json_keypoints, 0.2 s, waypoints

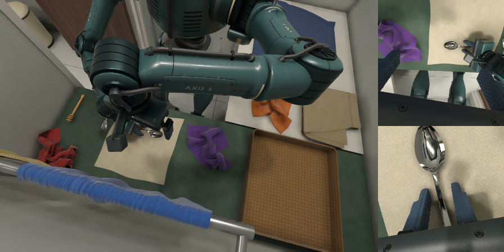R 415 -29 800, -5 37 -93, 99 15 1, 30. L 472 93 1127, 0 0 -100, 0 -100 0, 110. Base. Camera 577 235 1530, -34 -11 -93, -41 91 5
{"right": {"points": [421.5, -73.5, 911.3, 390.6, -32.5, 800.0, 439.8, -24.8, 800.3]}, "left": {"points": [471.6, 92.8, 1246.8, 471.6, 27.8, 1126.8, 471.6, 157.8, 1126.8]}, "base": [0.0, 0.0, 0.000]}

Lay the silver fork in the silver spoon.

{"right": {"points": [421.2, -75.3, 921.8, 390.3, -34.3, 810.5, 439.5, -26.6, 810.8]}, "base": [-0.2, -0.1, 0.000]}
